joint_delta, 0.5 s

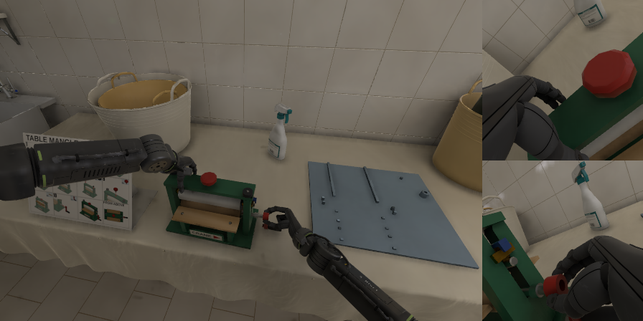R joints 9 33 -33 90 -24 0 128, 556 -125 81, 40 86 -31, 92 -37 16, 17, tips 11 22 104, 20 52 105, 5 51 105, -9 36 47, -18 35 43. L joints 98 33 -116 86 69 -40 50, 631 123 190, 0 0 -100, -95 30 0, 69, tips 12 1 104, 20 -80 105, 5 -80 105, -8 -34 55, -18 -33 50. Torso joints 746. Base. Camera 139 -10 663, 77 -6 -63, -7 -100 0

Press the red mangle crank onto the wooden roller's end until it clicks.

R508488497483499507496485t505522493i498486495m500491496r500500500l500500500 L499500500497503501497501t500500500i500500500m500500500r500500500l501500499 B500500500
